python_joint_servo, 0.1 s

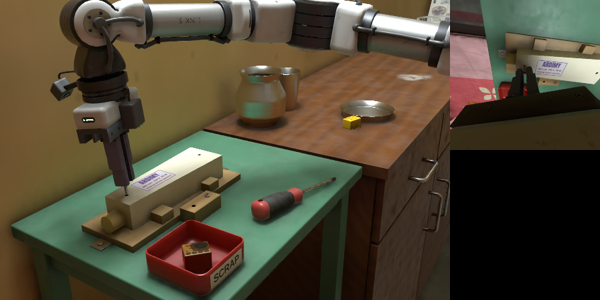R joints 3 97 -88 70 -80 98 -132, 748 328 869, -10 -3 -99, 35 -94 0, 8. Torso joints 535. Base. Camera 243 770 1179, 54 -75 -39, -82 -57 -3
arm.servo_j([0.048, 1.696, -1.539, 1.218, -1.388, 1.710, -2.312])
arm.gripper.move(0.008)
torso.move(0.535)
base.move(0.000, 0.000, 0.000)

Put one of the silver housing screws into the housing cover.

arm.servo_j([0.049, 1.693, -1.541, 1.219, -1.390, 1.707, -2.312])
arm.gripper.move(0.007)
